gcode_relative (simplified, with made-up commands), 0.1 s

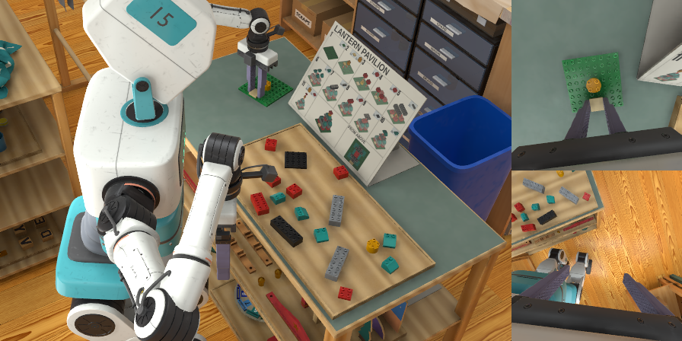R 239 -260 1063, 0 0 -100, 0 -100 0, 128. L 335 617 768, 0 0 -100, 71 -70 0, 31. Base. Camera 251 -1136 2146, 4 71 -70, 100 -2 3

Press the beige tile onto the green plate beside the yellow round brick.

T2 G91 G1 X0.0 Y0.0 Z0.0 A0.0 B0.0 C0.0 S45.6
